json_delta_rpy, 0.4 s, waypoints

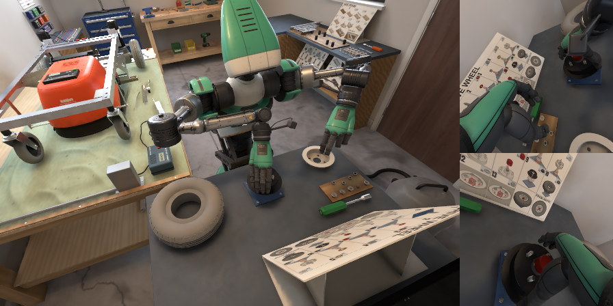R 490 -93 80, 4 2 -100, 89 -45 3, 96, tips 15 -19 119, 21 113 120, 4 113 121, -12 114 118, -28 111 98. L 526 113 185, 1 -1 -100, -65 76 -1, 44, tips 16 -17 124, 23 -76 125, 6 -76 125, -10 -40 66, -22 -39 59. Base. Camera 939 -349 690, -70 20 -69, 34 94 -7

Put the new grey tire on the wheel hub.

{"right": {"position": {"x": 0.7, "y": -0.2, "z": 62.8}, "thumb": {"thumb_x": -0.4, "thumb_y": -0.7, "thumb_z": -0.6}, "index": {"index_x": 0.1, "index_y": 0.1, "index_z": 0.0}, "middle": {"middle_x": 0.1, "middle_y": -0.2, "middle_z": 0.7}, "ring": {"ring_x": 0.1, "ring_y": 0.0, "ring_z": 0.0}, "little": {"little_x": -0.6, "little_y": 1.0, "little_z": -0.3}}, "left": {"position": {"x": 0.0, "y": -0.1, "z": 0.1}, "thumb": {"thumb_x": -0.3, "thumb_y": 0.5, "thumb_z": 0.4}, "index": {"index_x": 0.2, "index_y": 0.2, "index_z": 0.3}, "middle": {"middle_x": 0.0, "middle_y": -0.3, "middle_z": -0.1}, "ring": {"ring_x": 0.0, "ring_y": -0.2, "ring_z": -0.4}, "little": {"little_x": 0.2, "little_y": 0.1, "little_z": 0.0}}, "base": {"forward": -0.1, "left": 0.0, "turn_left": 0.0}}
